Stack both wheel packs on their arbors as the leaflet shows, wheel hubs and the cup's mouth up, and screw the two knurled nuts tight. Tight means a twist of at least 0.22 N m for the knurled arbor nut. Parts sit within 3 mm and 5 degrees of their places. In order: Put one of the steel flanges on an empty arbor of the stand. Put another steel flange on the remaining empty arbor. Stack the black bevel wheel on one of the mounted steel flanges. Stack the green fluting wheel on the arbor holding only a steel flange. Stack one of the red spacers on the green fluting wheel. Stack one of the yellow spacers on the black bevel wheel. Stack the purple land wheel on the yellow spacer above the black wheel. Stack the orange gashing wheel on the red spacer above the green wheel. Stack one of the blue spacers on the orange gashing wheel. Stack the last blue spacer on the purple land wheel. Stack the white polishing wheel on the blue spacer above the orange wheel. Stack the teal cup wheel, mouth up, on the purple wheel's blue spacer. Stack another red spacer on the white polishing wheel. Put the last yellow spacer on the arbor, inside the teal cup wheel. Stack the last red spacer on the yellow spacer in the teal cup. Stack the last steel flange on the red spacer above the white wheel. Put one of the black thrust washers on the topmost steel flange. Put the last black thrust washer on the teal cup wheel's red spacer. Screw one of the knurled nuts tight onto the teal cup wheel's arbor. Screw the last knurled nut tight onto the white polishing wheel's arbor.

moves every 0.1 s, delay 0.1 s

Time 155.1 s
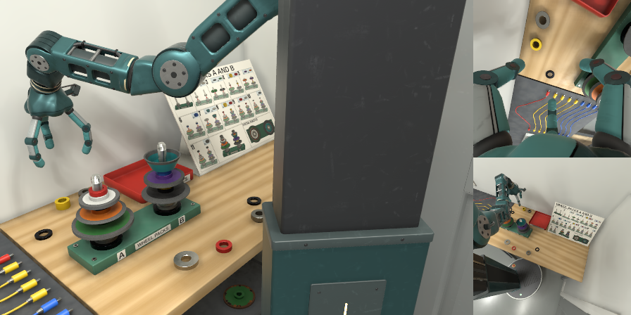C524 R395591461500600500567500426100t500442653i550529653m449529653e472541438

R500525500e500522500
R500522500e500521500
R500521500e500521500
R500521500e500521500
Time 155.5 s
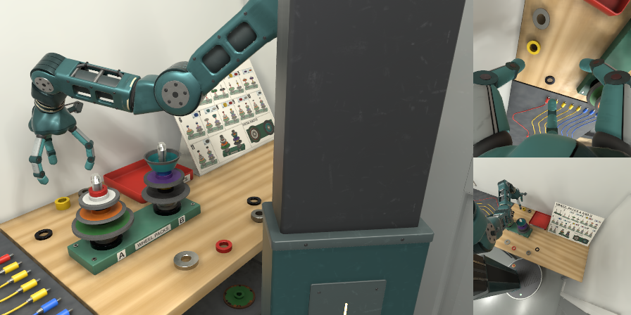C524 R395601461500600500567500426100t500442653i550529653m449529653e472550438

R500521500e500521500
R500521500e500521500
R500521500e500521500
R501520500e500521500
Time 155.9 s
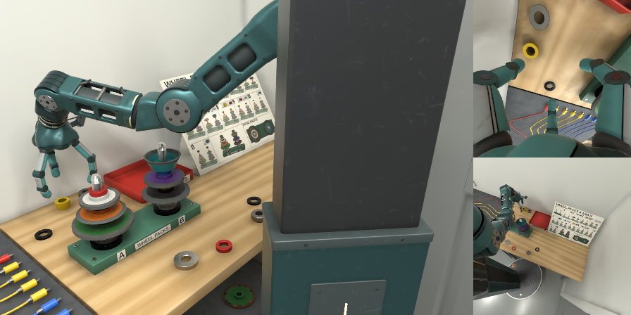C524 R395610461500600500567500426100t500442653i550529653m449529653e472559438

R501516500e500520500
R500510500e499517500
R500503500
hold
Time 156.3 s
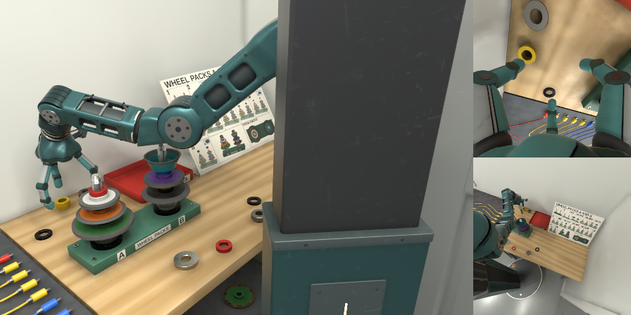C524 R395616461500600500567500426100t500442653i550529653m449529653e472566438

hold
hold
hold
R499507500498500499500
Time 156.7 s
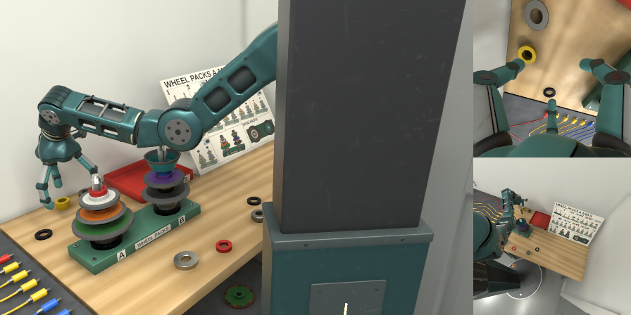C524 R395616461500600500567500426100t500442653i550529653m449529653e472565438

R499513500497500497500
R499516501497500497500
R499516501497500498500
R500513501498500499500
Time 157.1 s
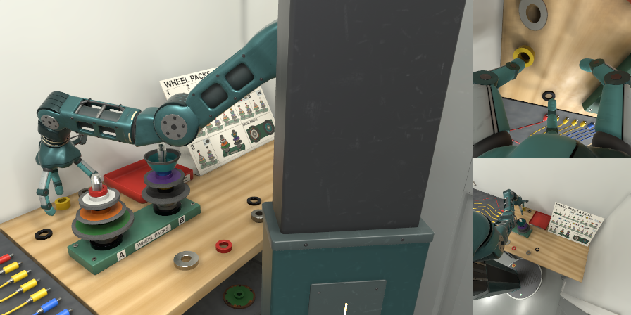C524 R395622461504600496567494426100t500442653i550529653m449529653e470563439

R500510500499500499500
R501507500
R500505500
R501502499
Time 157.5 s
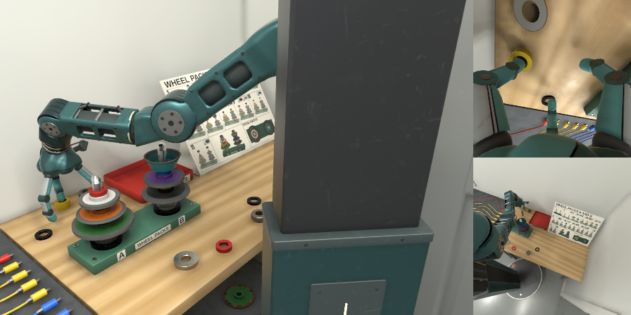C524 R395625461505600495567493426100t500442653i550529653m449529653e469562440

R503501498
R506500495
R509500493
R512500491
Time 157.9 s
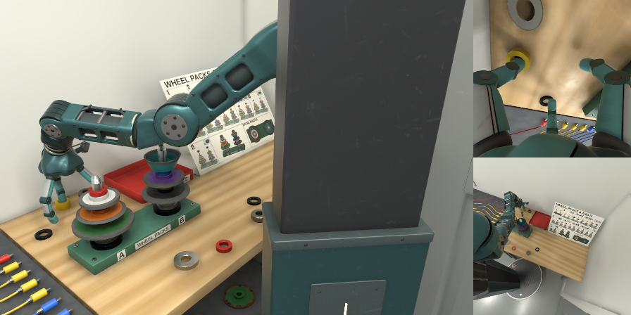C524 R397625459505600495567493426101t500442653i550529653m449529653e471565439

R514500489
R516500487
R517500487
R517501487
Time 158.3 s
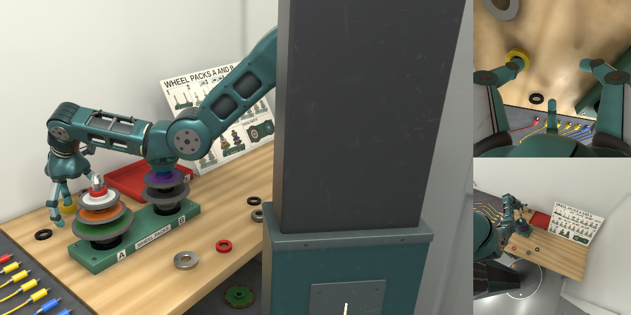C524 R403625455504600495567494426101t500442653i550529653m449529653e478572436

R517500487
R516500487
R515500488
R513501490
